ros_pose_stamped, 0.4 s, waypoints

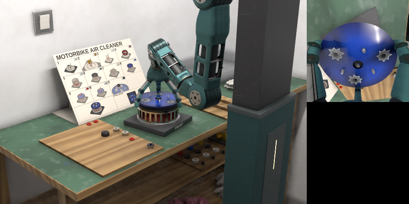R 380 -93 895, 0 0 -100, -65 76 0, 148, tips 0 -93 147, 82 47 146, -83 48 145. Base. Camera -730 1197 1541, 62 -70 -36, -75 -66 0
pose: {position: {x: 0.3797, y: -0.0930, z: 0.8952}, orientation: {x: -0.345, y: 0.939, z: -0.001, w: 0.000}}
gripper: {position: 0.1478}
thumb: {thumb_x: 0.0000, thumb_y: -0.0932, thumb_z: 0.1466}
index: {index_x: 0.0815, index_y: 0.0471, index_z: 0.1461}
middle: {middle_x: -0.0827, middle_y: 0.0477, middle_z: 0.1450}
base: {forward: 0.0000, left: 0.0000, turn_left: 0.000}

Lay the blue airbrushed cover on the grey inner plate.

pose: {position: {x: 0.3798, y: -0.0930, z: 0.8892}, orientation: {x: -0.343, y: 0.939, z: -0.001, w: 0.001}}
thumb: {thumb_x: -0.0010, thumb_y: -0.0802, thumb_z: 0.1516}
index: {index_x: 0.0665, index_y: 0.0371, index_z: 0.1531}
middle: {middle_x: -0.0687, middle_y: 0.0367, middle_z: 0.1520}
